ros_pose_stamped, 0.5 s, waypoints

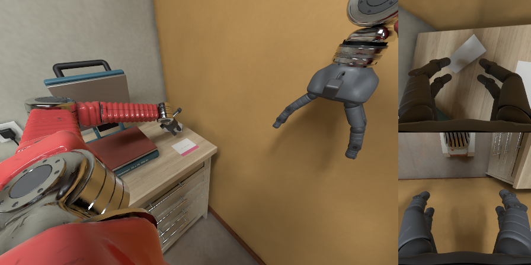R 464 85 1227, 0 0 -100, 0 100 0, 126, tips 18 -74 147, 18 74 147, -18 74 147, -18 -74 147. L 430 688 969, 41 54 -74, 20 -84 -51, 53, tips 19 34 146, 18 -34 147, -18 -35 147, -18 35 147. Camera 84 65 1420, 55 60 -58, 74 -67 0
right_pose: {position: {x: 0.4638, y: 0.0855, z: 1.2267}, orientation: {x: -0.001, y: -1.000, z: 0.000, w: 0.001}}
right_gripper: {position: 0.1261}
right_thumb: {thumb_x: 0.0184, thumb_y: -0.0738, thumb_z: 0.1467}
right_index: {index_x: 0.0184, index_y: 0.0737, index_z: 0.1467}
right_middle: {middle_x: -0.0184, middle_y: 0.0737, middle_z: 0.1467}
right_ring: {ring_x: -0.0184, ring_y: -0.0737, ring_z: 0.1467}
left_pose: {position: {x: 0.4298, y: 0.6884, z: 0.9685}, orientation: {x: -0.931, y: -0.036, z: -0.230, w: 0.281}}
left_gripper: {position: 0.0528}
left_thumb: {thumb_x: 0.0186, thumb_y: 0.0344, thumb_z: 0.1462}
left_index: {index_x: 0.0184, index_y: -0.0344, index_z: 0.1467}
left_middle: {middle_x: -0.0184, middle_y: -0.0345, middle_z: 0.1466}
left_ring: {ring_x: -0.0184, ring_y: 0.0349, ring_z: 0.1466}

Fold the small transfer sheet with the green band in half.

right_pose: {position: {x: 0.4639, y: 0.0854, z: 1.2267}, orientation: {x: -0.001, y: -1.000, z: 0.000, w: 0.001}}
left_pose: {position: {x: 0.4253, y: 0.6834, z: 0.9725}, orientation: {x: -0.920, y: -0.205, z: -0.257, w: 0.212}}
left_gripper: {position: 0.0533}
left_thumb: {thumb_x: 0.0186, thumb_y: 0.0342, thumb_z: 0.1462}
left_index: {index_x: 0.0184, index_y: -0.0353, index_z: 0.1464}
left_middle: {middle_x: -0.0184, middle_y: -0.0342, middle_z: 0.1468}
left_ring: {ring_x: -0.0184, ring_y: 0.0351, ring_z: 0.1465}
